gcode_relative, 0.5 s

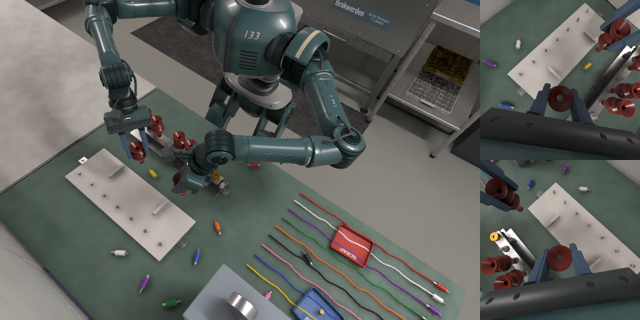R 543 3 156, 25 42 -87, 86 -51 0, 36. L 540 159 157, 26 -42 -87, -85 -53 0, 36. Base. Camera 780 478 834, -49 -29 -82, -61 78 9

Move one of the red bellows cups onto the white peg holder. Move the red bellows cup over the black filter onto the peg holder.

T1 G91 G1 X101.1 Y9.9 Z-32.7 A0.1 B-0.4 C-4.9 S0.1
T2 G91 G1 X100.3 Y24.9 Z-33.1 A-0.2 B0.2 C5.1 S0.0
